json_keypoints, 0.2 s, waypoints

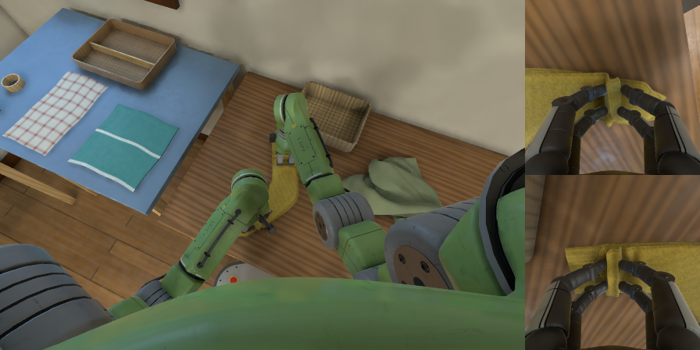R 494 -140 19, 0 0 -100, -99 12 0, 16, tips 18 -16 146, 18 16 145, -18 16 145, -18 -15 146. L 290 -8 19, 0 0 -100, -51 86 0, 18, tips 18 18 147, 18 -15 146, -18 -14 146, -18 15 146. Base. Head -8 66. Camera 91 -9 800, 40 -6 -91, -14 -99 0
{"right": {"points": [494.0, -139.8, 139.4, 511.6, -142.2, 19.4, 475.7, -137.9, 19.5], "thumb": [18.3, -15.8, 145.7], "index": [18.4, 16.5, 145.0], "middle": [-18.4, 16.1, 145.5], "ring": [-18.4, -14.7, 145.6]}, "left": {"points": [290.5, -8.4, 139.3, 280.5, 7.7, 19.3, 299.8, -24.6, 19.2], "thumb": [18.3, 18.3, 146.6], "index": [18.4, -15.3, 145.6], "middle": [-18.4, -14.4, 145.8], "ring": [-18.4, 15.2, 145.6]}, "base": [0.0, 0.0, 0.000], "head": [-0.140, 1.152]}

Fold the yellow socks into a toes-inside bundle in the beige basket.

{"right": {"points": [497.4, -140.2, 138.7, 542.3, -145.8, 18.6, 452.0, -135.2, 18.8], "thumb": [18.3, -42.9, 146.2], "index": [18.4, 44.2, 146.1], "middle": [-18.4, 44.4, 146.1], "ring": [-18.4, -46.5, 146.0]}, "left": {"points": [288.5, -5.0, 139.1, 264.6, 33.9, 19.1, 311.5, -44.5, 19.2], "thumb": [18.3, 42.4, 146.0], "index": [18.4, -43.1, 146.2], "middle": [-18.4, -48.8, 144.9], "ring": [-18.4, 43.2, 146.1]}, "base": [0.1, 0.1, 0.000]}
